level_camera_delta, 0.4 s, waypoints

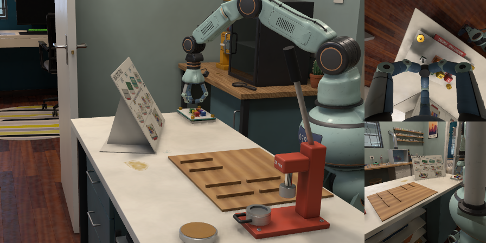R 58 533 2265, 1 100 -1, 33 -1 -94, 19, tips 0 -18 132, 15 7 133, -15 8 132. Base. Camera 590, 1 26 96, 100 -2 0

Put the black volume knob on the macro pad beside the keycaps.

R499510507501500500485t500501500i498499499m503499498 B500500500
